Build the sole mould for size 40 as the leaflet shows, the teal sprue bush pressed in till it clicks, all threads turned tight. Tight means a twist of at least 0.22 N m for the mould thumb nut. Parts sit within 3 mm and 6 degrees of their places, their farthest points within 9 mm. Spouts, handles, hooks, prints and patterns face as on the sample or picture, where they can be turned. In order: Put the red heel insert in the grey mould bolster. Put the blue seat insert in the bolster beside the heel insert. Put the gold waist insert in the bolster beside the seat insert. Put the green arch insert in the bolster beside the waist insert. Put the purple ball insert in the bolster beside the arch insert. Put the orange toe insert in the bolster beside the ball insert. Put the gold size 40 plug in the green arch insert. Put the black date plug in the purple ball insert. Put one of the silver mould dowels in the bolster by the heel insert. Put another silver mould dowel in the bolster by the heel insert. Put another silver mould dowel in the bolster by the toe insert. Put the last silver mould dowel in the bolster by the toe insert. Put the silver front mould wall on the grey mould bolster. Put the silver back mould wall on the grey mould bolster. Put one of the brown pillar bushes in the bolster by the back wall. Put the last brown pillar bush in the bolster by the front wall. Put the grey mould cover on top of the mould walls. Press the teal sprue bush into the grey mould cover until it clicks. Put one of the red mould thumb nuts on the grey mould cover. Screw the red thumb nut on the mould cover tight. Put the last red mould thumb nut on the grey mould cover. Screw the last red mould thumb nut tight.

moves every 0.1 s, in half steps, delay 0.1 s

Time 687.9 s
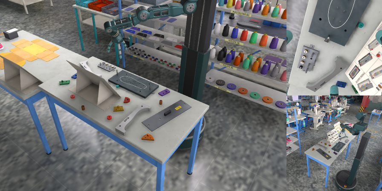C538 R448728693500600500431500428148t500416653i573542653m427542653e497651691

hold
R498504487496492500500t500506500i495497500m505497500
R495512466490480501500t500512500i490494500m510494500
R492520444485468502500i490494500m510494500
R492526432480460502500t500509500i491495500m509495500
R495526424478454501500t500506500i491495500m509495500
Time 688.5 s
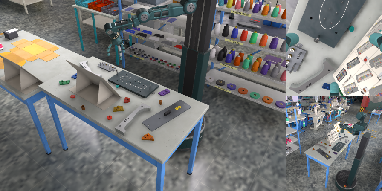C538 R447732682501599490448491415126t500428653i562536653m438536653e499655687

R498526423479452504500t500505500i491495500m509495500
R501524418479448504500t500505500i491495500m509495500e518542471
R506524414479440504500t500507500i491495500m509495500e527568472
R516530409479430504500t500508500i491495500m510495500e529568468
R519528408480426506500t500508500i490494500m510494500e529554468
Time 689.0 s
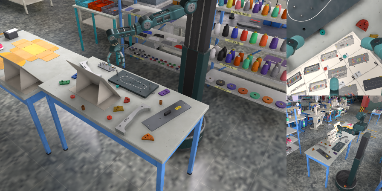C538 R448739660509596473497473404099t500438653i549528653m452528653e504667680

R525526410481424507500t500508500i490494500m510494500
R531526416486422508500t500508500i490494500m510494500
R534526422489418510500t500508500i490494500m510494500
R534524429490418513500t500508500i489494500m511494500
R535522435493420515500t500511500i489494500m511494500
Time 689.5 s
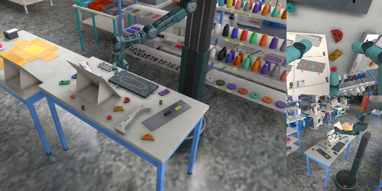C538 R456746638522594473563465431069t500450653i534520653m466520653e513680672

R536520442497422517500t500512500i489493500m511493500
R534520448500424519500t500512500i489493500m511493500
R533518454502426520500t500513499i495497499m506497499
R528512458504432521500t500513499i495497499m505497499
R525510464505438522500t500513500
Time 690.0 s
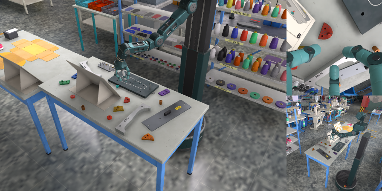C538 R465750625519598489597479488037t500469652i521512652m479512652e525693667

R522508469505444522500t500506498i489493496m511494496
R518504471505450522500t500500501i499500500m501500500
R515502476505456519500t500502500i500500501
R513500480504464517500t500516494i486492492m514492492
R509500485503472514500t500501500i502501501m498501501
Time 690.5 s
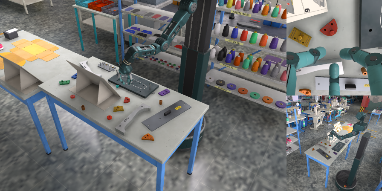C538 R469751618503600499595497530021t500479651i515509651m484509651e534701666

Rt500499501
R501500498
hold
hold
R500504500
R500514500e500516500
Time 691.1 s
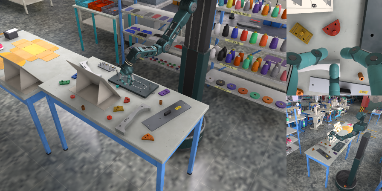C538 R469751617500600500593500536027t500478652i519511652m481511652e535702666

R500530500e502534501
R500544500e502546501
R500552500e502546501
R500556500e502546501
R500550500e502544501
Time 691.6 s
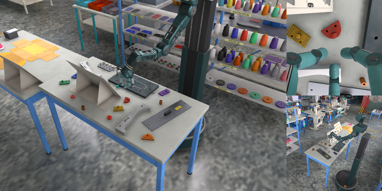C538 R469762617500600500593500536027t500478652i519511652m481511652e535712667

R500538500e500544500
R500520500e500534500
hold
hold
hold
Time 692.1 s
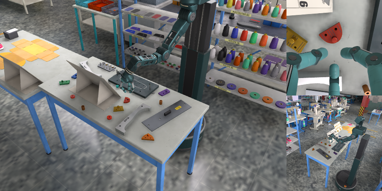C538 R469768617500600500593500536027t500478652i519511652m481511652e535719666

hold
R500504500
R499516502
R498530503
R497552505
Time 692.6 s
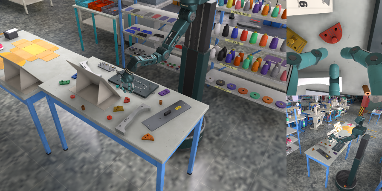C538 R469770617500600500593500536027t500478652i519511652m481511652e535719667

R495564504499498502500
R496560502
R497550501
R498540499
R500534500500500500500
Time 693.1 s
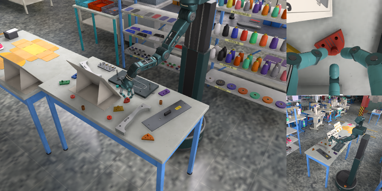C538 R468785618500600500593500537027t500478652i519511652m481511652e535719667

R500520500
hold
R500500500
hold
Rt500503500i498499500m502499500
Rt500505500i496498500m504498500
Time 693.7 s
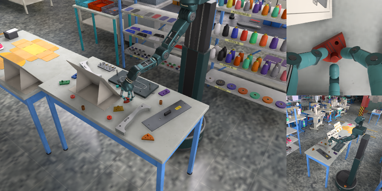C538 R468788618500600500593500537026t500479652i519511652m481511652e534718667

hold
Rt500505500i496498500m504498500
Rt500505500i496498500m504498500
Rt500505500i496498500m504498500
Rt500505500i496497500m504498500
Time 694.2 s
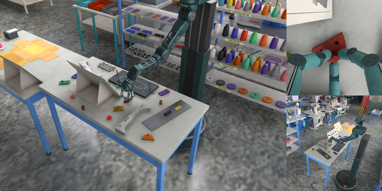C538 R468788618500600500593500537013t500486653i514508653m487508653e534718667

Rt500499500i499500500m504497500
Rt500504498i495497497m505497497
Rt500510494i487492492m512493492
Rt500515492i482489488m517490488
Rt500512494i486491491m513492492
Rt500511495i486492492
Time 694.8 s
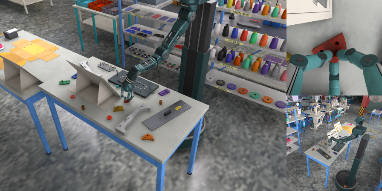C538 R468789618500600500593500537009t500488652i512507652m489506652e534718667

hold
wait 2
R500496500
R500486500
R502474501
R504462505500502500500
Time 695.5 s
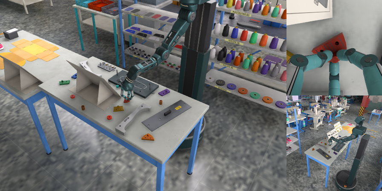C538 R468786618500600500593500537009t500488652i512507652m489506652e535719667

R510454513500506500500
R527452536500514500500t500512494i485491491m513492492
R549458561500522500500t500513493i484490490m515491490
R566472580501530498500t500515492i482489488m517490489
R576488591501536498500t500515491i481488487m518489488
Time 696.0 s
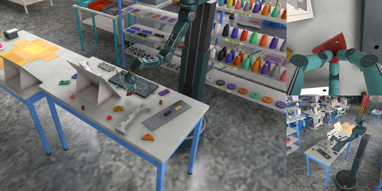C538 R478775629499600499597501522009t500488652i512507652m489506652e545730676

R578498595501538498500i481488487
R577502592501538498500i481488488
R571504586501534498500
R563508576503528499500
R543514552503518499500
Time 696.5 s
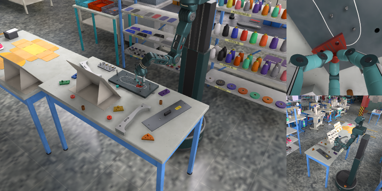C538 R497775652499600499600501491009t500488652i512507652m489506652e562741691

R523518528
R507514511501504498500
hold
hold
hold
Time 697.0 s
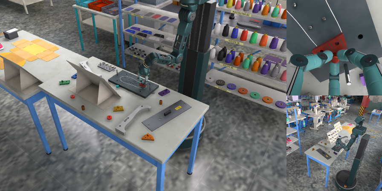C538 R500778656500600500599500487009t500488652i512507652m489506652e566742693

R500506500502500501500
R499512497
R499516497502500501500
R498514499
R500514500
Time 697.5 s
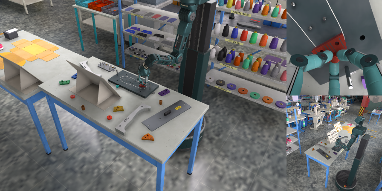C538 R500781656499600501599501487009t500488652i512507652m489506652e566742694

R500514500
R500514500
R502512501t500515492i481488487
Ri481488487
R500502500i481488488
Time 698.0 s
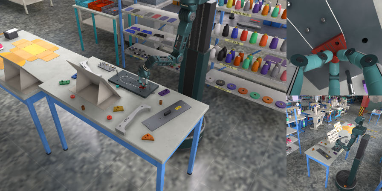C538 R500784656499600501599501487009t500488652i512507652m489506652e567742694

Ri481488488
Ri481488488
Rt500511494i486490491m514492491
R500500500t500504498i495497497m505497497
R500498500t500499500i501500500m499500500
Rt500499500
R500496500t500498500i501501500m499501500
Rt500498500i502501500m498501500
R500492500t500494500i505503500m495503500
R500480500t500494500i505503500m495503500
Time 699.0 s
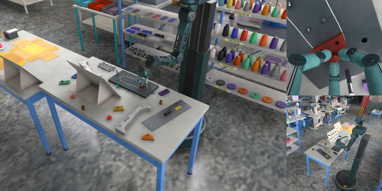C538 R500783656499600501599501487017t500484652i515509652m486508652e566742694

R497466501t500495500
R488452504t500497500
R473442514500504500500
R446448528500510500500m499501500
R419462540500514500500
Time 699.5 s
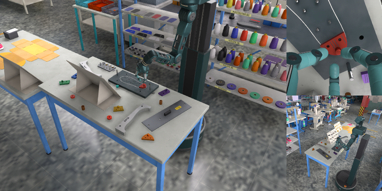C538 R494771659499600501599501484026t500478652i519511652m482510652e560740691

R405480547500514500500
R400494551500512500500
R398500552500510500500
R399498550500508500500
R400498551500508500500
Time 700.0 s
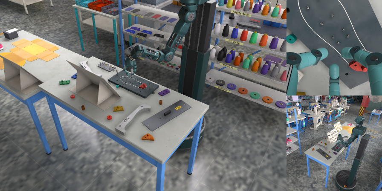C538 R468768672500600501596500474027t500478652i519511652m481511652e542733690

R401500550499508502500
R409500545499508502500
R423500537499506502500
R444498527501504503500
R465498519501504503500
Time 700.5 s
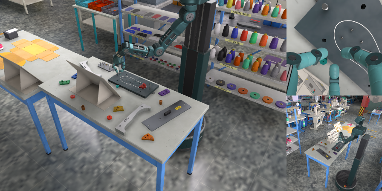C538 R446768683501600500595499468027t500478652i519511652m481511652e525722693

R483500508
hold
hold
hold
B500500498
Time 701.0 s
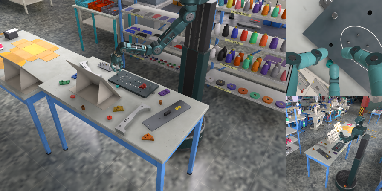C538 R444768684500600500594500467027t500478652i519511652m481511652e524721693

B500500491
B500500481
B500500470
R500500504 B500500461
B500500452
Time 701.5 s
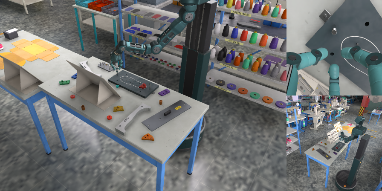C538 R441768696500600500591500459027t500478652i519511652m481511652e522721699

B500500444
B500500437
B500500430
R499498502 B500500425
B500500421
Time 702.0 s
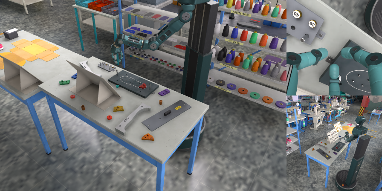C538 R440768733500600500579500439027t500478652i519511652m481511652e519721717

B500500419
B500500418
R502500500 B500500417
B500500417
B500500420
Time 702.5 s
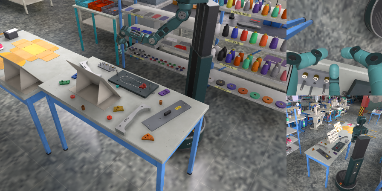C538 R451768779500600500558500418027t500478652i519511652m481511652e521721740

B500500423
B500500428
R500500498 B500500434
B500500441
B500500448
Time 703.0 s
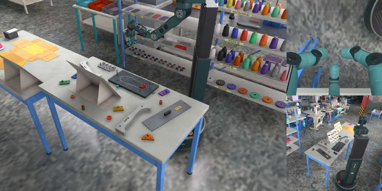C538 R470768814500600500535500406027t500478652i519511652m481511652e528721758

R499500498 B500500457
B500500467
B500500477
R497500499 B500500486
R497500497 B502500496
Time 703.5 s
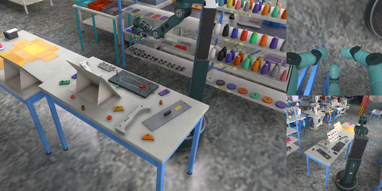C538 R481768828500600500524500403027t500478652i519511652m481511652e533721765

B508500508
B517500521
R495502498 B528501534
B539502545
R490504497 B548502553
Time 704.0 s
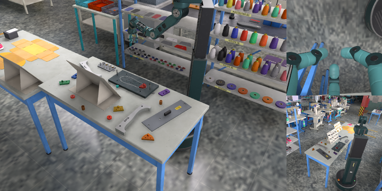C538 R462768818499600500533500405027t500478652i519511652m481511652e518721761

B556503560
B561504568
B565505574
R499500496 B568505575
B569505575
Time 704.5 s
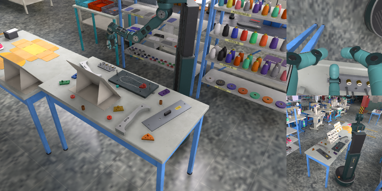C538 R409768783500600500555500417027t500478652i519511652m481511652e478721742

B569505576
B567505574
R502498498 B563504569
B556504561
B549503554
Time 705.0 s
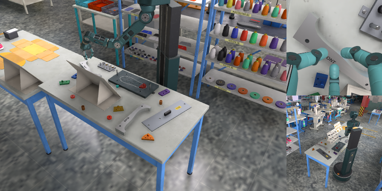C538 R364769733500600500575500434027t500478652i519511652m481511652e443721712

B541502544
B531502533
R503496505 B521501523
B510501511
R506496508
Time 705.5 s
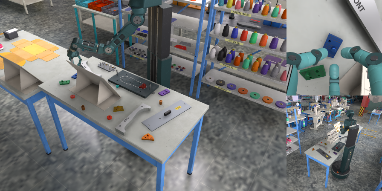C538 R349768709500600501582500443027t500478652i519511652m481511652e430721697

hold
R503498503
hold
hold
hold
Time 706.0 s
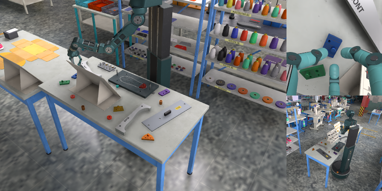C538 R350768710500600500582500443027t500478652i519511652m481511652e430721697

hold
hold
R500514494500498500500 B500500500
R498532485500496500500
R495552474500492500500
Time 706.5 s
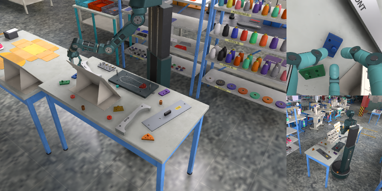C538 R350771708500600500583500444027t500478652i519511652m481511652e430721696

R494562471500488500500
R498560479500490500500
R499552489500494500500
R499542496
R499534498
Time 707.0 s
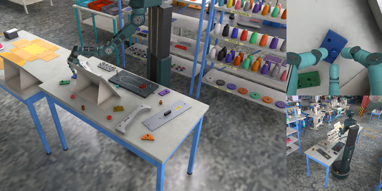C538 R349785703501600500587500450027t500478652i519511652m481511652e430721694

R500520500499500502500
hold
hold
R502500501
hold
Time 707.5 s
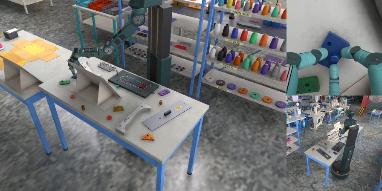C538 R349788703500600500587500450027t500478652i519511652m481511652e430721694

hold
Rt500504500i496498500m504498500
hold
Rt500504500i496498500
Rt500504500i496497500m504498500
Rt500504500i496498500m504498500
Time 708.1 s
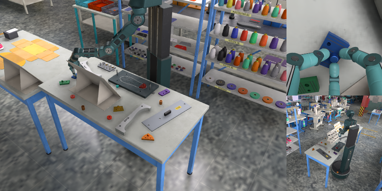C538 R349788703500600500587500450019t500482652i515509652m485509652e430721695

Rt500504500i496498500m504498500
Rt500504500i495497500m504498500
Rt500499500m501500500
Rt500503498i495497497m505497497
Rt500509495i488493492m512493492
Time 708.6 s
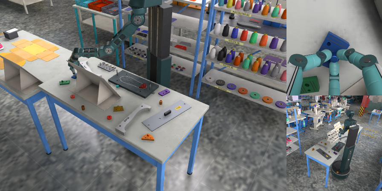C538 R349788703500600500587500450012t500485652i511506653m487507653e430721695

Rt500515492i484491488m518490488
Rt500511495i487493492m514492492
Rt500511495
Rm514491492
Ri487492492
Rt500511494i486492491m515491491
R500492500t500512494m515490491
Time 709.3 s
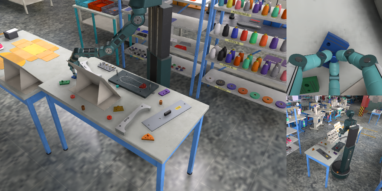C538 R349788703500600500587500450009t500487652i510506652m488507652e430721695

R500480500m516490491
R500466500i485491491m516490490
R504454501500502500500t500513494m516490490
R519440507500506500500t500514493i484490490m517489489
R541428518500510500500t500515492i482489488m519488487
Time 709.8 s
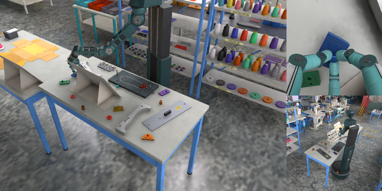C538 R350780704499600500586501449009t500487652i510506652m488507652e432723695

R570436531501514498500m519488487
R594458542501520498500m519488487
R611482549499524498500m519488487
R617494550499528498500
R617500550501530498500m519488487
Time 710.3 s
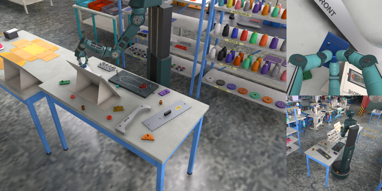C538 R372769713499600500576500436009t500487652i510506652m489507652e449735698

R615502550501532498500m519488487
R615502550501534498500m518488487
R617502550501538498500m518488487
R617502550501540498500m518488488
R617502550501542498500m518488488
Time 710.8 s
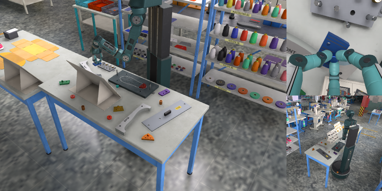C538 R402769726499600500553500415009t500487652i510506652m489507652e471742699

R617500550501546498500m518488488
R615500550501548498500m518488488
R615502550501552498500m518488488
R615502550501554498500m518488488
R611504549501554498500m518488488
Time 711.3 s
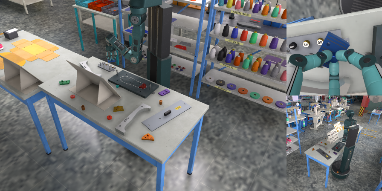C538 R432769739499600499513500401009t500487652i510506652m489507652e487744696

R601510546501550498500m518487488
R583516537501542498500m518487488
R555520524501530498500m518487488
R529516515501516496500m518487488
R511508505m518487488
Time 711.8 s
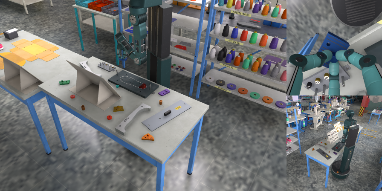C538 R453772748499600499477499403009t500487652i510506652m489507652e492744691

R502502501502502499500m518487488
Rm518487488
R500500500500500500500m518487488
Rm518487488 B497500502
Rm518487488 B490500510
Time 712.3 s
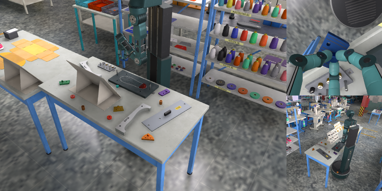C538 R453773748500600500475500403009t500487652i510506652m489507652e493744691

Rm518487488 B479500522
Rm518487488 B468499534
Rm518487488 B457498545
Rm518487488 B448497553
Rm518487488 B442497559
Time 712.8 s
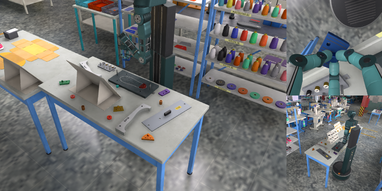C538 R462773751500600500486500401009t500487652i510506652m489507652e510744700

Ri483490489m518487488 B437496564
Rm518487488 B433496568
Rm518487488 B430495569
Rm518487488 B431495568
Rm518486488 B434495566
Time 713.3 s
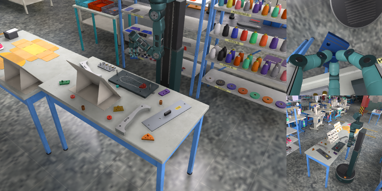C538 R479773760500600500510500401009t500487652i510506652m489507652e538744722

Rm518486488 B438496560
Rm518486488 B444497553
Rm518486487 B452497546
Rm518486487 B461498539
Rm518486487 B472498527
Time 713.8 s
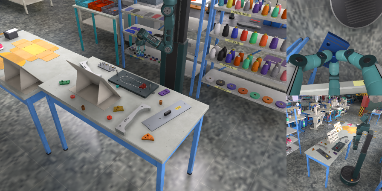C538 R492773772500600500531500405009t500487652i510506652m489507652e557744745

Rm518486487 B482499516
Rm518486487 B494499507
Rm518486487 B506499508
Rm517486487 B519499519
Rm517486487 B531500536
